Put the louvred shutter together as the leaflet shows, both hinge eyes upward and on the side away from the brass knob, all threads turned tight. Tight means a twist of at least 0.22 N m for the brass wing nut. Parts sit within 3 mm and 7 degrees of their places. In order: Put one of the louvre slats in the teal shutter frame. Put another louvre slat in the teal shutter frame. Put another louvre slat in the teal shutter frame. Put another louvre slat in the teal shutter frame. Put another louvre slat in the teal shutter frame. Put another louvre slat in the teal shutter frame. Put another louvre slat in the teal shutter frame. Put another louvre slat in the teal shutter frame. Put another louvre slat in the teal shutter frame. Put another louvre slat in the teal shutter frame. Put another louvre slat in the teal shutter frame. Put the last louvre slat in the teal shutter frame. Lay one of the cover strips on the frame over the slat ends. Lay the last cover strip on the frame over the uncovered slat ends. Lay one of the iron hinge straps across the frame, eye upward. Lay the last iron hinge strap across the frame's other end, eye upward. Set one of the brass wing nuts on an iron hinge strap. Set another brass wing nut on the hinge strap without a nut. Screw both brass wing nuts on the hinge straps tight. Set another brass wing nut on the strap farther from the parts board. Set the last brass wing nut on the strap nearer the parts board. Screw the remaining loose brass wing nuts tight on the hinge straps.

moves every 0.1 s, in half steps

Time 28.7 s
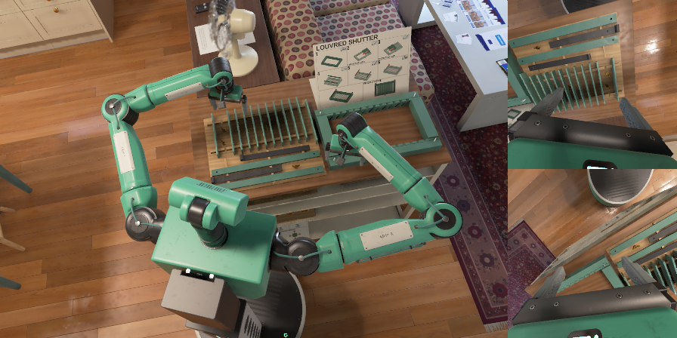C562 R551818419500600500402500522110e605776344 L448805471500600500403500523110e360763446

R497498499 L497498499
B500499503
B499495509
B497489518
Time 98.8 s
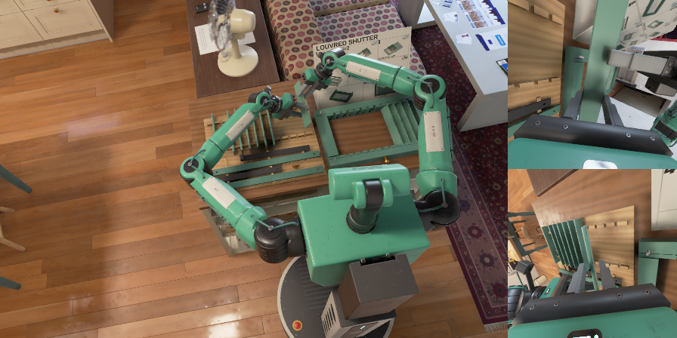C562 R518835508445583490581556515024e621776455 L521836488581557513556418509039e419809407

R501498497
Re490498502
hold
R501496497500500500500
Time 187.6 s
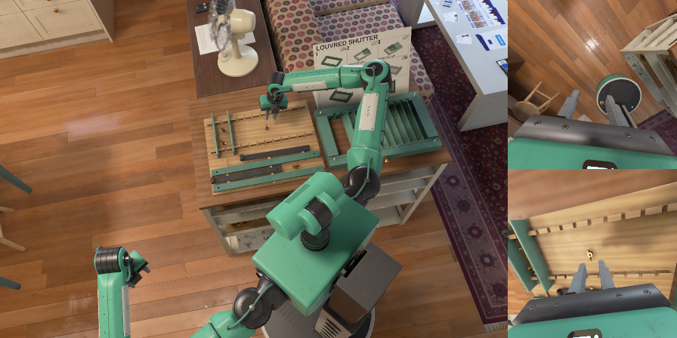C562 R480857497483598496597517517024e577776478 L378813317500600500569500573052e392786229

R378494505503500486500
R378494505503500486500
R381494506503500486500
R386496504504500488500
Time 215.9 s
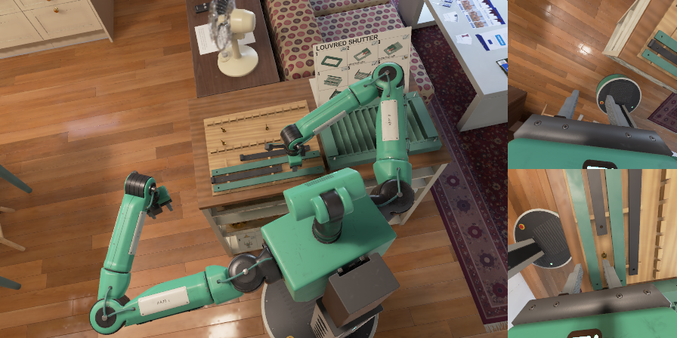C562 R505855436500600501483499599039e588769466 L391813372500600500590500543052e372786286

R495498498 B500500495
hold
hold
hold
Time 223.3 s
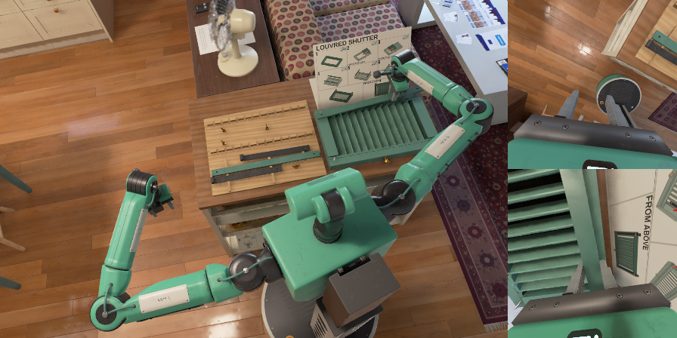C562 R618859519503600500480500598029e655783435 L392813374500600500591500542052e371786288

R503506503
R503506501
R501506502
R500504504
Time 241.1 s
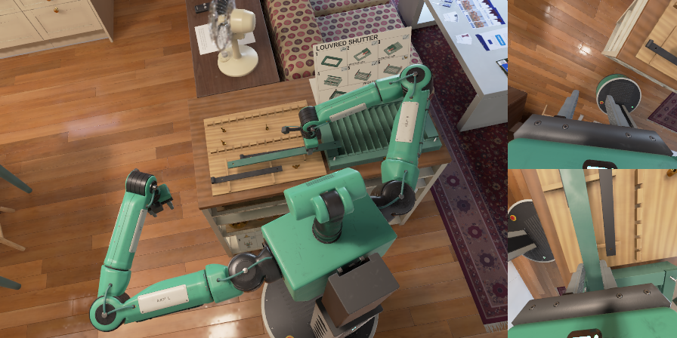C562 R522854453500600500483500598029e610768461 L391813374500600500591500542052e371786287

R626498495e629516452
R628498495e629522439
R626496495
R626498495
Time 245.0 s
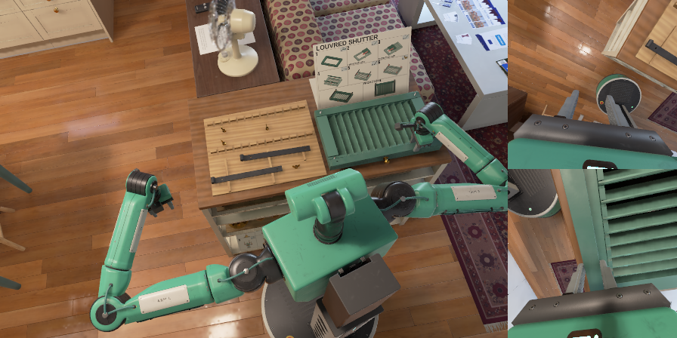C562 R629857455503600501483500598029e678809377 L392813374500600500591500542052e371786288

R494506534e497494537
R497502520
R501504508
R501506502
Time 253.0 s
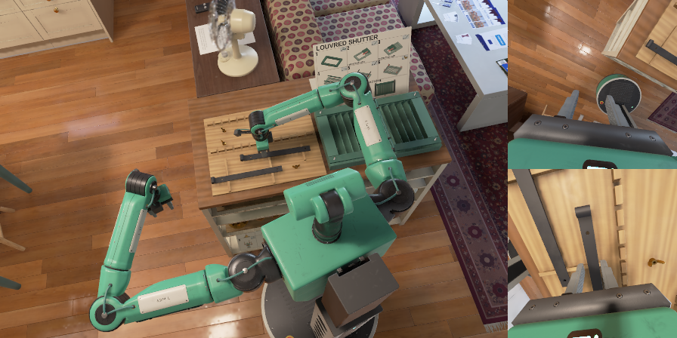C562 R475866460501600500485500599031e562778466 L391813374500600500591500542052e371786287

R504498500
R504498499
Re493496498
hold
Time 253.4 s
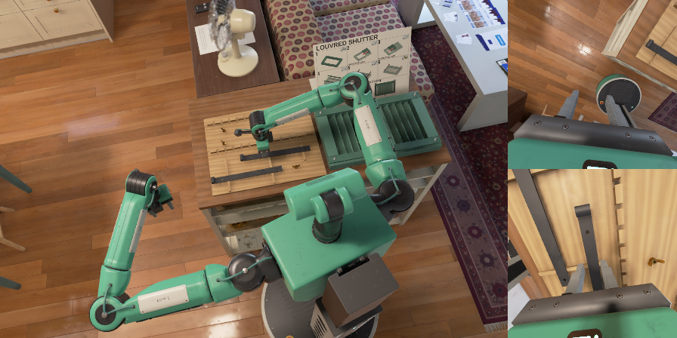C562 R475866460501600500485500599031e562778466 L391813374500600500591500542052e371786287

hold
hold
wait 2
R504512499501502502500
R504524499
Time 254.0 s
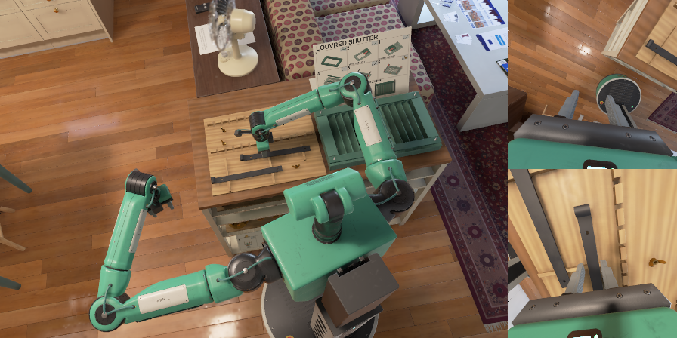C562 R475868460501600500485500599031e562778466 L391813374500600500591500542052e371786287

R504532500501502502500
R502530499
R502526499
R502518499
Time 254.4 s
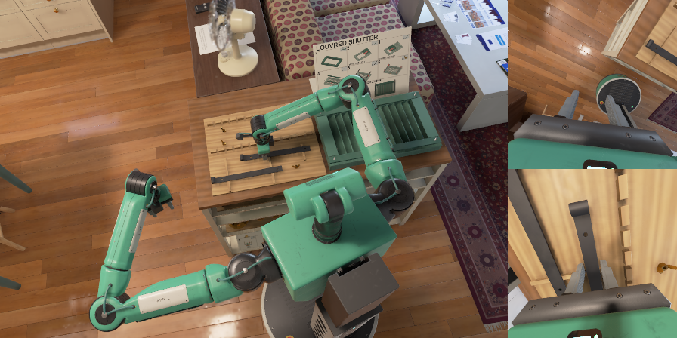C562 R475874460500600500486500599031e561782466 L391813374500600500591500542052e371786287

R504510499
hold
hold
R502498499500500500469
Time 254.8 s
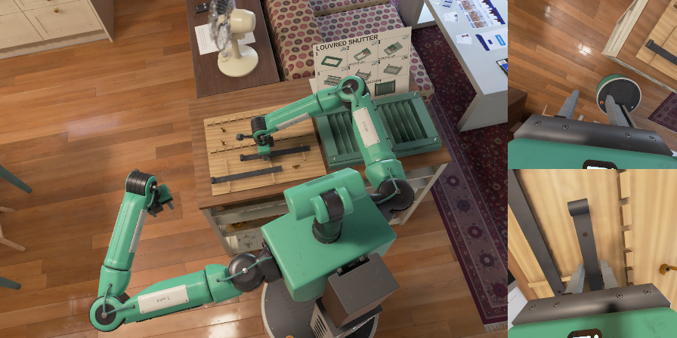C562 R475875460500600500486500599031e561783466 L391813374500600500591500542052e371786287

hold
hold
hold
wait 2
R502478499
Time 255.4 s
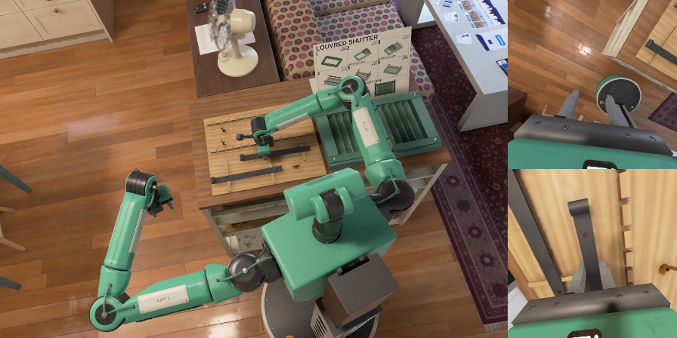C562 R475875460500600501486500599026e561783466 L391813374500600500591500542052e371786287

R502454499
R506424500500502500500
R515406501502504499500
R540418509502510499500e542452499
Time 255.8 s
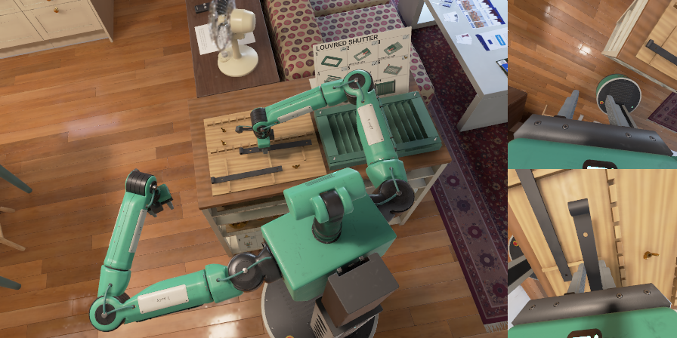C562 R477859460500600501488499599026e565775466 L391813374500600500591500542052e371786287

R566444518500516500500e566462501
R598474527500524500500e591480502
R617490533500530500500e611490499
R624496535500534500500e615496493
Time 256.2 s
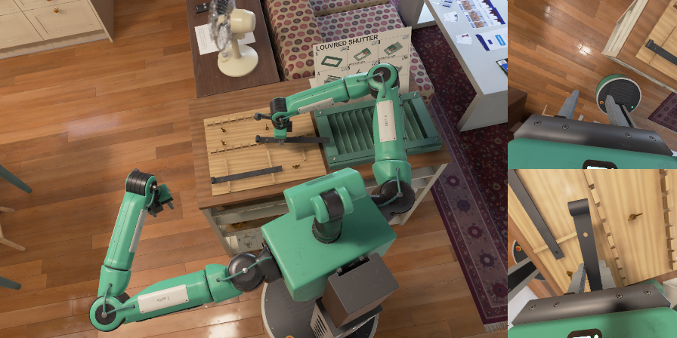C562 R498854467499600501507499600026e584770466 L391813374500600500591500542052e371786287

R626498534500534500500e617500486
R624498535502532499500e616504480
R624498535500532500500e614506472
R624498535500532500500e609508466
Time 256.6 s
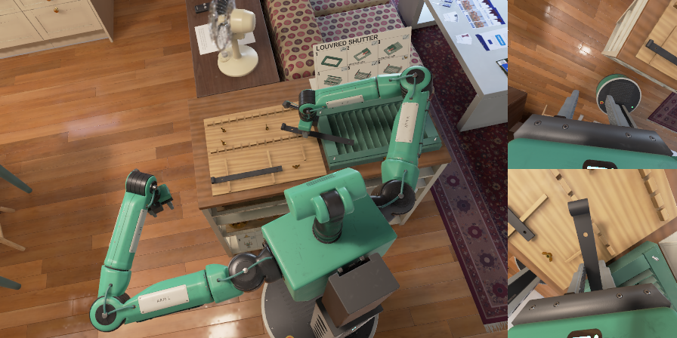C562 R524854474499600502531499595026e610770462 L391813374500600500591500542052e371786287

R624498535500534500500e609514459
R624498535502534499500e602514453
R624498535502532499500e596516449
R622496535500532500500e589524447
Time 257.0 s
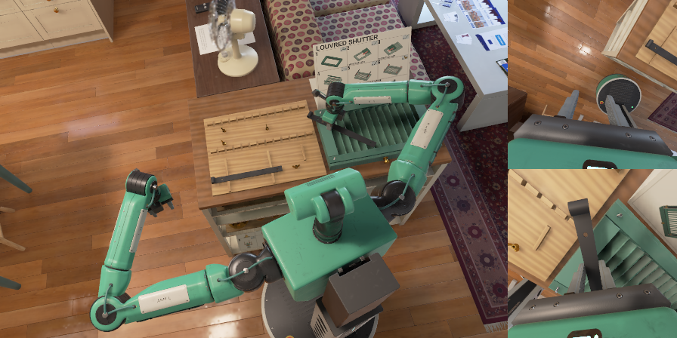C562 R550854482499600503553498585026e633773451 L391813374500600500591500542052e371786287

R622496535500534500500e583524443
R624498535500534500500e579526438
R622498535500532500500e571528439
R620496536502532499500e560528443
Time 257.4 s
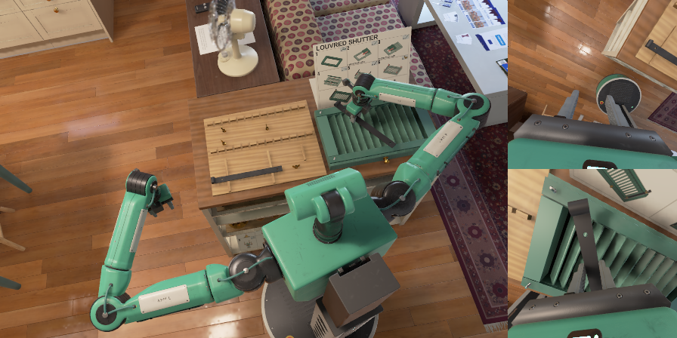C562 R577854490499600503572499569026e651779438 L392813374500600500591500542052e371786287

R620496536502532499500e554526444
R622498535500534500500e546526446
R623496537500534500500e538528454
R622496535502532499500e531524456
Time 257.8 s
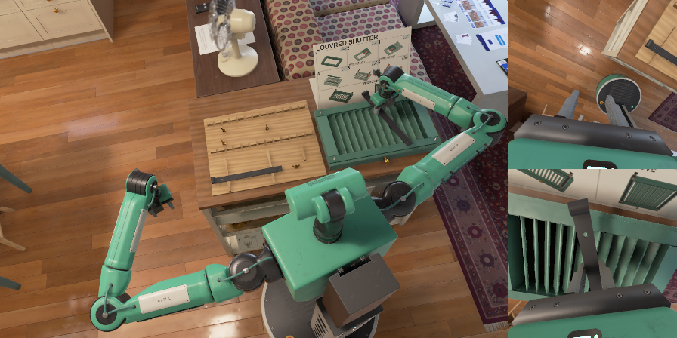C562 R600854497499600504586499552026e662786426 L392813374500600500591500542052e371786287

R622496535502532499500
R620496536500534500500
R620498536500532500500
R606502533502528499500
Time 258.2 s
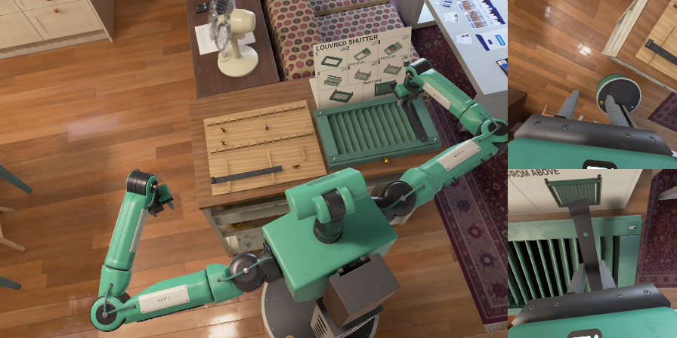C562 R629855506499600505596499527026e667790418 L392813374500600500591500542052e371786287

R589506527502524499500
R558510517502516499500
R529514508500508500500
R507508502
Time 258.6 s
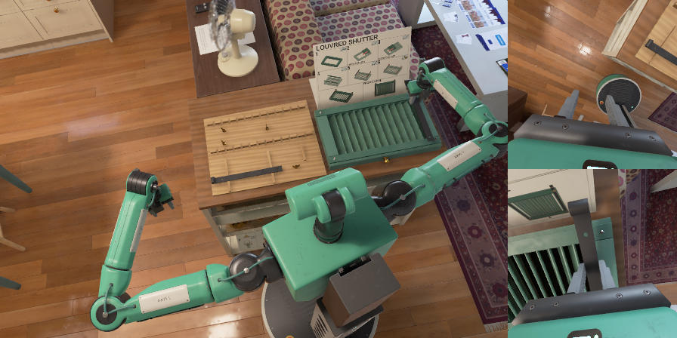C562 R640858509499600505599500517026e668790417 L392813374500600500591500542052e371786288

hold
hold
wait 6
R497496497
R496496495
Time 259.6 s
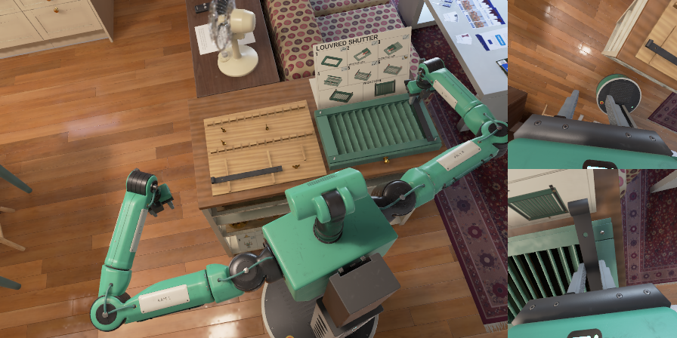C562 R640858509500600505598500517026e667790417 L392813374500600500591500542052e371786288

hold
hold
hold
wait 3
R516498498
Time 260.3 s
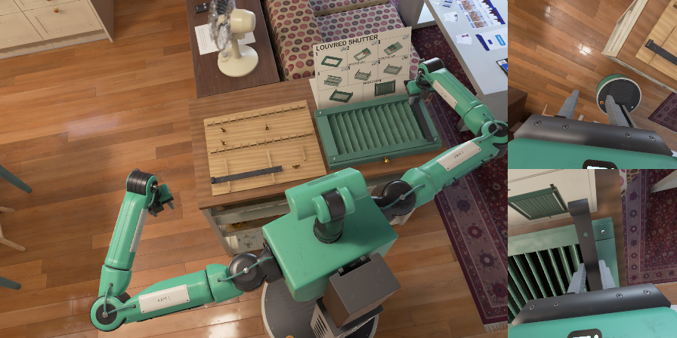C562 R640858509500600505598499517026e668790417 L392813374500600500591500542052e371786288

R533500498
R538500499
R530500500
R517502500
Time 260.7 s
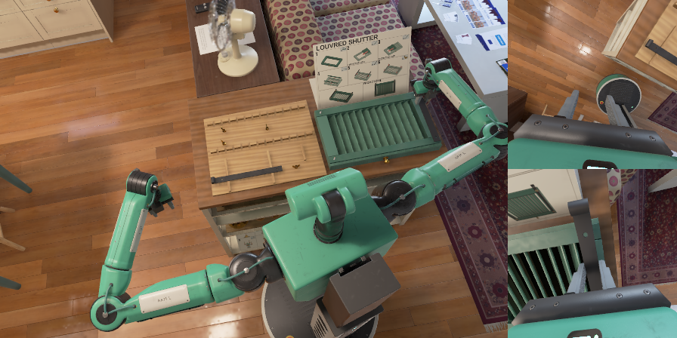C562 R647859509499600505598500517026e668791416 L392813374500600500591500542052e371786288

R504504499
R499504498
R499504498
R504502499
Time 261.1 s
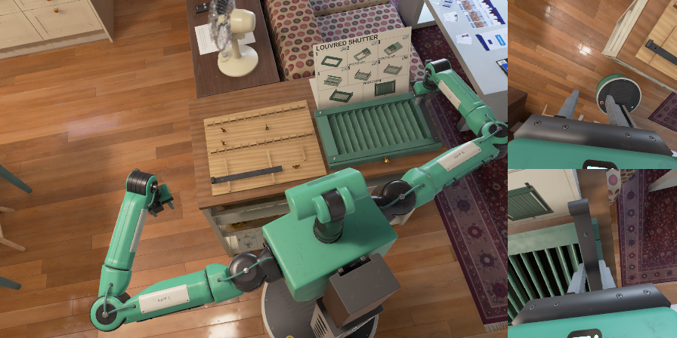C562 R647861509500600504598499517026e668791416 L392813374500600500591500542052e371786288

R506500498
R506498498
R506498498
R500498496
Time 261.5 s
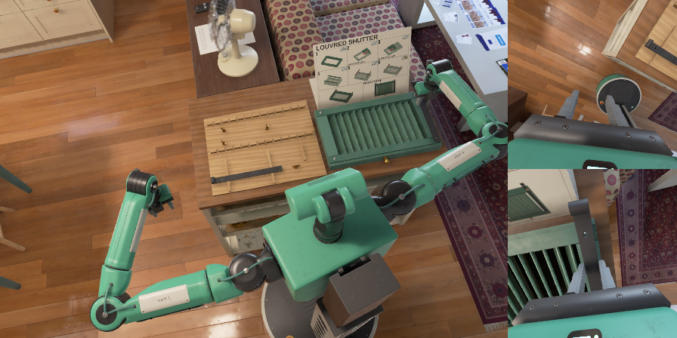C562 R648861509500600505599500517026e668791416 L392813374500600500591500542052e371786288

R496500495
R493500494
R494498496
R497498499
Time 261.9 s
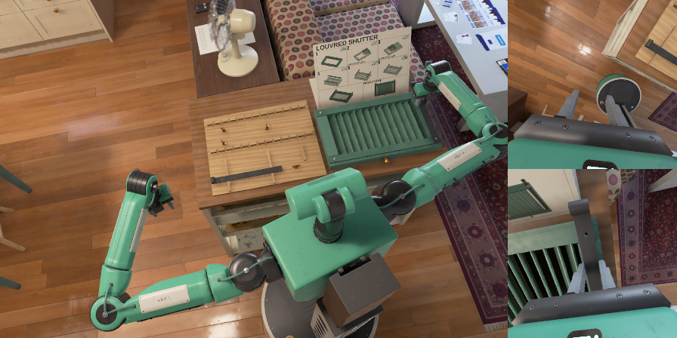C562 R647862509500600505598499518026e668791416 L392813374500600500591500542052e371786288

R500500500500502500500
hold
R499498498499500498500
R499500498
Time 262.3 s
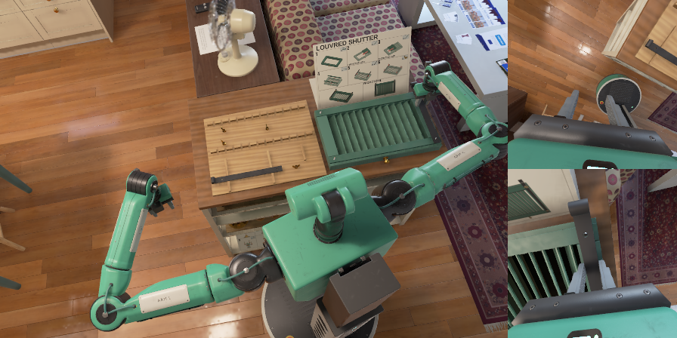C562 R647863509500600505598499517026e668791416 L392813374500600500591500542052e371786288

R499502498497500499500
R499504498496500500500
R499506496493500498500
R499506498493500498500
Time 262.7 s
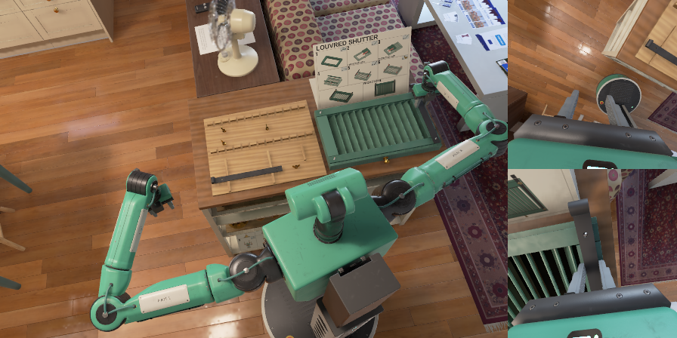C562 R647865509501600502598499517026e667790418 L392813374500600500591500542052e371786288

R499506498
R499502498497500499500
hold
hold
hold
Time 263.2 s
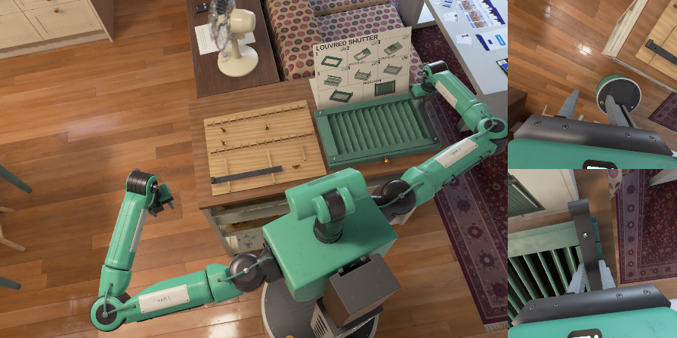C562 R647866509502600500598498517026e666790420 L392813374500600500591500542052e371786288

R499498498500500500510
hold
hold
hold
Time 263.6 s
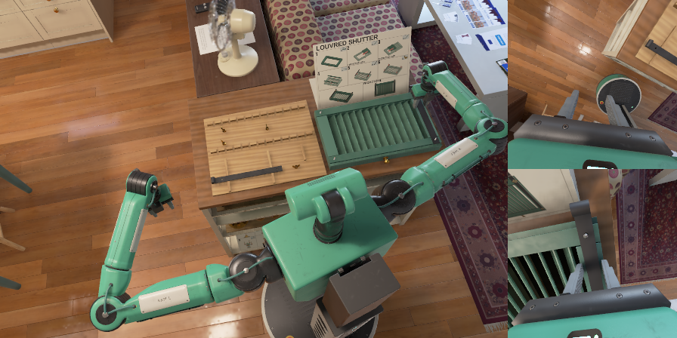C562 R647866509502600500598498517036e666790420 L392813374500600500591500542052e371786288

R500486496
R500468496
R492450495500498500503
R474438488500494500500
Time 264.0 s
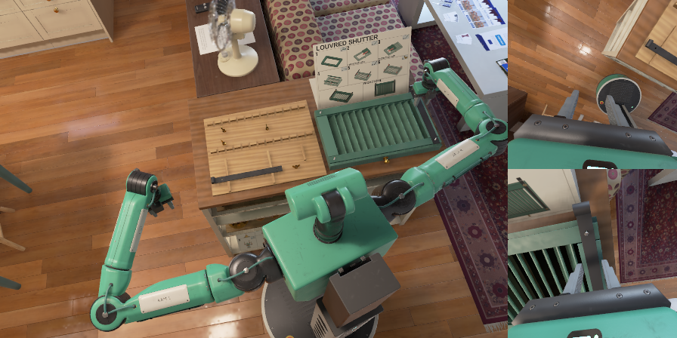C562 R647861509501600500598499518039e667790419 L392813374500600500591500542052e371786288

R447446477500488500500
R415468466500480500500
R392488457500476500500
R382496452500474500500
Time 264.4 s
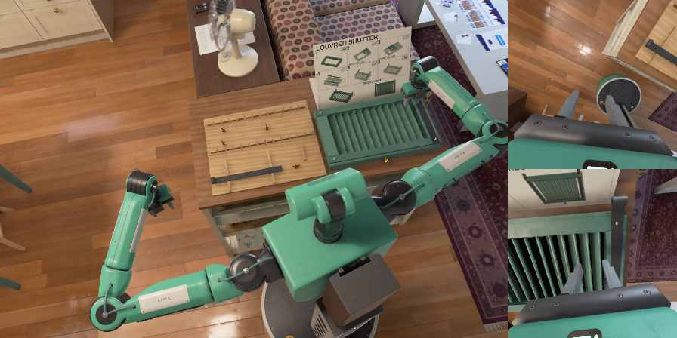C562 R630853503502600501595498530039e667790417 L392813374500600500591500542052e371786288

R379498451498472501500
R377498452498472501500
R376498453500472500500e475480537 Le501500502
R378498454500474500500e467474544
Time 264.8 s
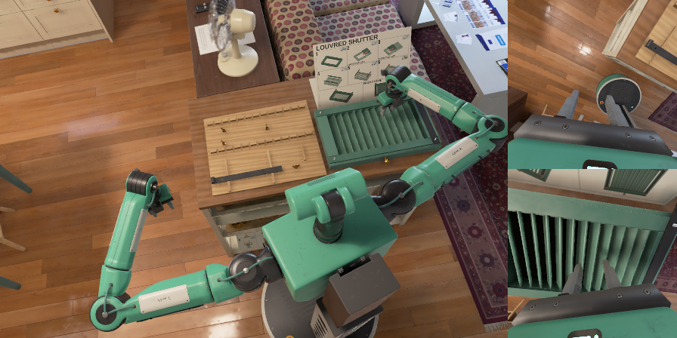C562 R604853493502600500587498549039e664788423 L392813374500600500591500542052e371786288

R380496453501474502500e461470551
R379498451499472503500e456474555
R379498451498472501500
R377500452498472501500
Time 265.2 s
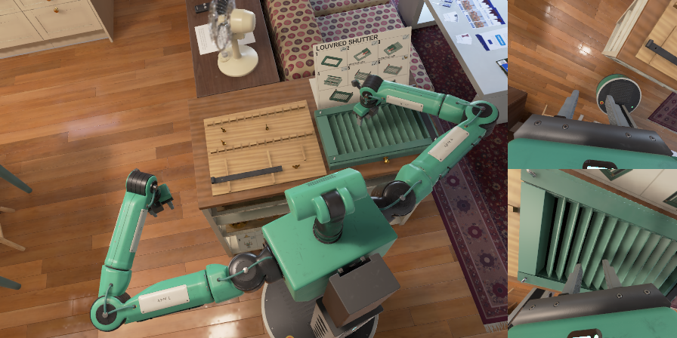C562 R581853485502600501577498563039e655782434 L391813374500600500591500542052e371787288

R378498454501474502500
R380498453501474502500e417472569
R380498453500472500500e408466569
R380498453500472500500
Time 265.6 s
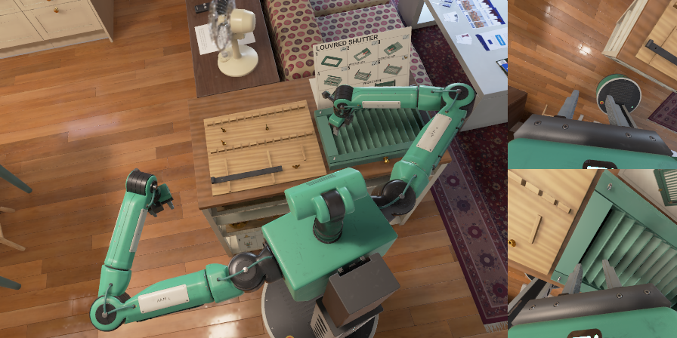C562 R552853474502600501561498579039e638776448 L391813374500600500591500542052e371786288

R380498453499472503500
R381498455499472503500
R381498455500474500500e382482550
R381498455500474500500e373482543
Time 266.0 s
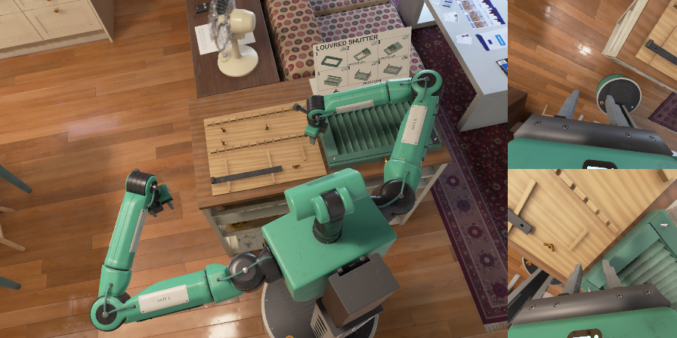C562 R526853464502600501544498590039e615772460 L391813374500600500591500542052e371787288

R380498453501472502500e374490534
R380498453501472502500e373498526
R381498455501474502500e372500518
R379498456499474503500e373502509
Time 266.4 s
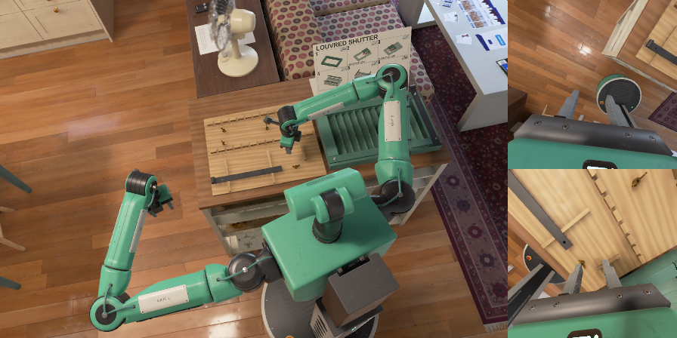C562 R503853455501600502527498596039e588770466 L391813374500600500591500542052e371786288

R381500455498472501500
R383498454500472500500
R383498454501472502500
R381498455501472502500
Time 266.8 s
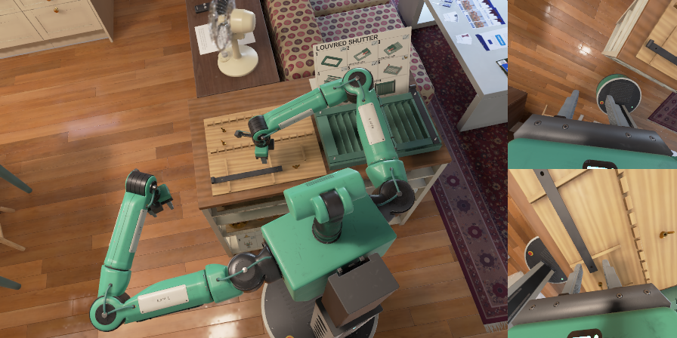C562 R474853444501600501504499600039e561772465 L391813374500600500591500542052e371787288

R384502458501474502500e382516469
R388508458501476502500e388516463
R410524465501480502500
R438548476501486502500
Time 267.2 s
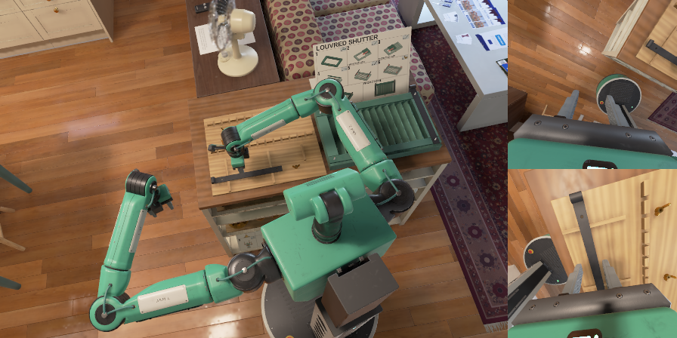C562 R452855436501600501488499599039e537776457 L391813374500600500591500542052e371787288

R468556489501492502500
R490546497
R501526502
R503510501
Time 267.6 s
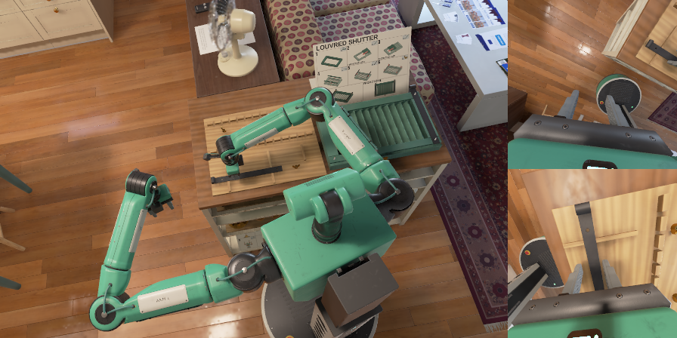C562 R445865434501600501483499599039e532782455 L391813374500600500591500542052e371787288

hold
hold
hold
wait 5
R504498500
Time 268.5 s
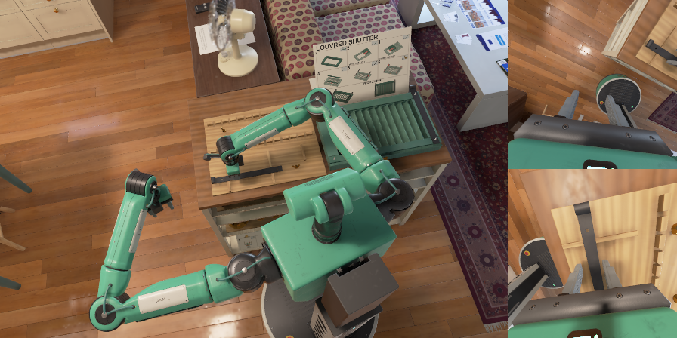C562 R445866434501600502483498599039e532783455 L391813374500600500591500542052e371787288

R507498502
hold
hold
hold
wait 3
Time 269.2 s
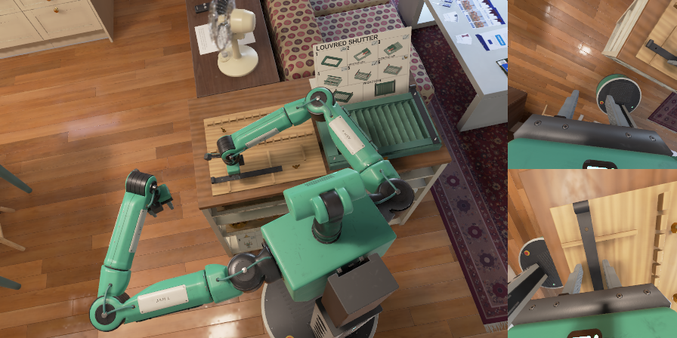C562 R446866434501600502483498599039e532783456 L391813374500600500591500542052e371787288

R499512498498498501500
R497524499
R498530501
R500530500
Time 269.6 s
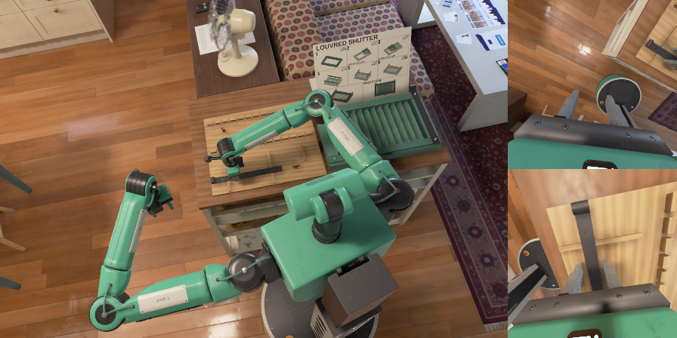C562 R445871435501600501482499598039e532786455 L391813374500600500591500542052e371787288

R501526497
R504518499
hold
R502502499
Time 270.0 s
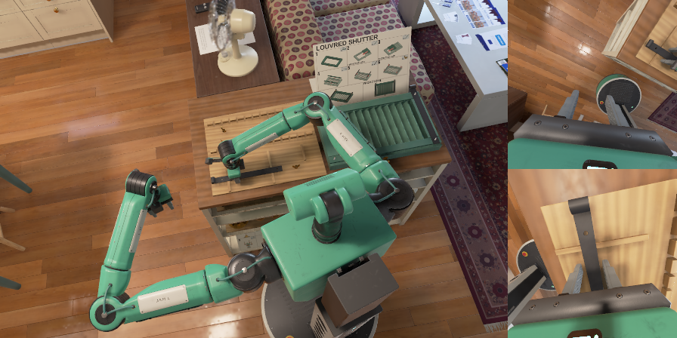C562 R445875434500600501482499598039e531788455 L391813374500600500591500542052e371787288

hold
R502498499501500502461
hold
R504498500500500500500
